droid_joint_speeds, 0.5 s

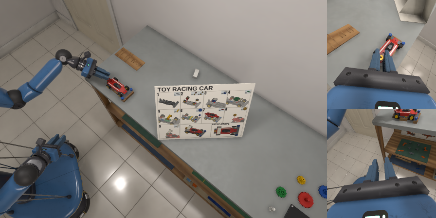R joints -8 -14 138 40 -84 139, 399 -24 99, 41 71 -58, 87 -50 0, 20. L joints 15 20 93 39 -72 136, 689 240 77, 71 -43 -56, -52 -86 0, 14. Torso joints 557. Base. Camera 743 -476 1002, 15 40 -90, 92 -38 -2

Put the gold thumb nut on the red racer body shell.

[0.00, 0.00, 0.00, 0.00, 0.00, 0.00, 0.78, 0.01, 0.00, -0.04, 0.03, 0.03, -0.06, 1.00, 0.000, 0.000, 0.000, 0.000]
